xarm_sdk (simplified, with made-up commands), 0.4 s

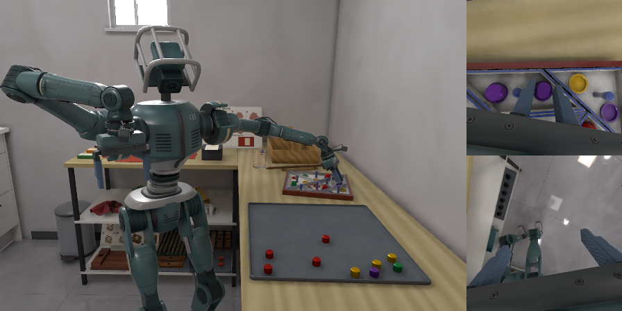R 382 -291 291, 0 0 -100, 0 -100 0, 110. L 276 787 42, 44 23 -87, 45 -89 0, 29. Base. Camera 1216 -552 583, -78 57 -26, 59 81 1
right.set_servo_cartesian([382.5, -290.8, 291.2, -180.0, 0.0, 0.0])
right.set_gripper_position(850)
left.set_servo_cartesian([275.8, 787.4, 42.3, -179.8, -30.0, 26.9])
left.set_gripper_position(222)
base.move(0.0, 0.0, 0.0)

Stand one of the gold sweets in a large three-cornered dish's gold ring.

right.set_servo_cartesian([382.5, -290.9, 291.4, -180.0, 0.0, 0.0])
left.set_servo_cartesian([275.5, 787.3, 58.0, -179.8, -30.0, 26.9])
base.move(0.0, -0.1, 0.0)
